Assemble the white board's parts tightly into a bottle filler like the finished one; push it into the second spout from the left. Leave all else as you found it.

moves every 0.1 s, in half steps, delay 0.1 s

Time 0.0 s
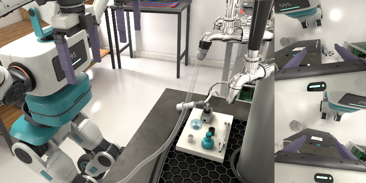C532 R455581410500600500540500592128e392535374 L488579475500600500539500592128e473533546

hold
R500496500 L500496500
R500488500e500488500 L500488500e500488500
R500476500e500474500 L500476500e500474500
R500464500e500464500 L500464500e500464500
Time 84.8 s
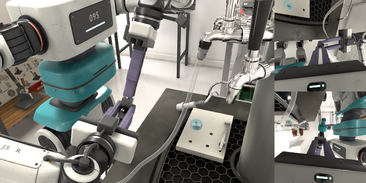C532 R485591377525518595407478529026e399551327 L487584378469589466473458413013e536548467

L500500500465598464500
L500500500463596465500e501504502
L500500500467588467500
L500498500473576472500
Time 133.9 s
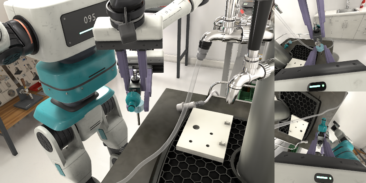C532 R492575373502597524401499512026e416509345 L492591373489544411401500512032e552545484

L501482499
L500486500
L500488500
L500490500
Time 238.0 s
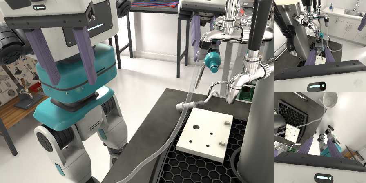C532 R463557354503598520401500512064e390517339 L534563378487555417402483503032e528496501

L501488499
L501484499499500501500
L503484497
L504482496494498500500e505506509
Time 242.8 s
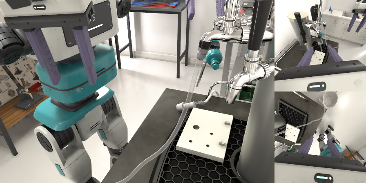C532 R463557354503598520401500512064e390517339 L538545400487555417402482503064e526500528

hold
hold
hold
hold
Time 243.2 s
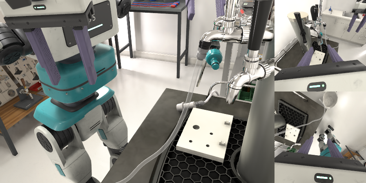C532 R463557354503598520401500512064e390517340 L538546400487555417402482503064e526500528

hold
hold
hold
hold
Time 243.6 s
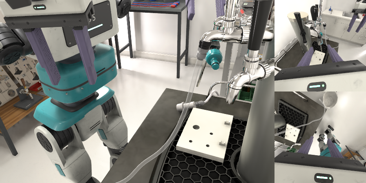C532 R463557354503598520401500512064e390517340 L538546400487555417402482503064e526500528

done
